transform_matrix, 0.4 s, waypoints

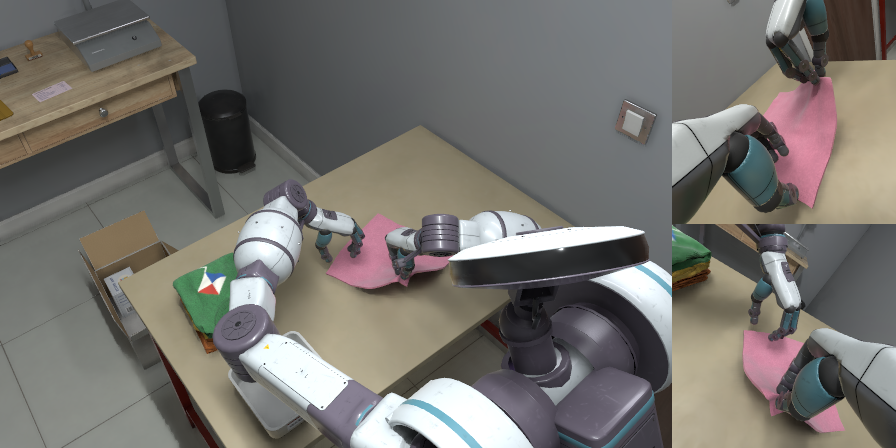R 601 -208 100, 1 0 -100, 98 -21 1, 0, tips 20 46 153, 25 65 155, 5 62 154. L 778 -152 61, -2 -4 -100, 40 92 -4, 46, tips 21 -25 153, 29 -91 155, 6 -91 154. Base. Camera -140 536 1307, 57 -42 -70, -63 -77 -5
right matrix: 0.215 0.977 0.010 0.601 0.977 -0.215 0.003 -0.208 0.005 0.009 -1.000 0.100; gripper: 0.000; thumb: 0.020 0.046 0.153; index: 0.025 0.065 0.155; middle: 0.005 0.062 0.154
left matrix: -0.916 0.400 -0.015 0.778 0.401 0.915 -0.038 -0.152 -0.001 -0.041 -0.999 0.061; gripper: 0.046; thumb: 0.021 -0.025 0.153; index: 0.029 -0.091 0.155; middle: 0.006 -0.091 0.154
base: 0.000 0.000 0.000

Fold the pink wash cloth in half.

right matrix: 0.215 0.977 0.009 0.601 0.977 -0.215 0.003 -0.208 0.005 0.008 -1.000 0.100; thumb: 0.024 0.075 0.142; index: 0.029 0.043 0.146; middle: 0.006 0.054 0.150
left matrix: -0.916 0.401 -0.016 0.776 0.401 0.915 -0.039 -0.152 -0.001 -0.042 -0.999 0.038; thumb: 0.021 -0.024 0.153; index: 0.029 -0.092 0.155; middle: 0.006 -0.090 0.155
